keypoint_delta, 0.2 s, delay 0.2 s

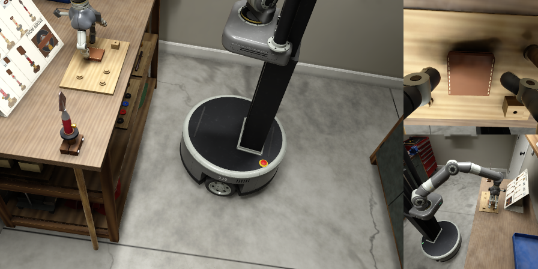R -320 995 1212, 6 100 2, 8 -2 100, 72, tips 0 -49 176, 30 122 159, 0 47 178, -30 125 157. Base. Camera 1914, 9 77 63, 99 -12 0

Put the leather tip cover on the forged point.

R500527501487501495489501504t500499500i500503497m500501500r500499501 B500500500
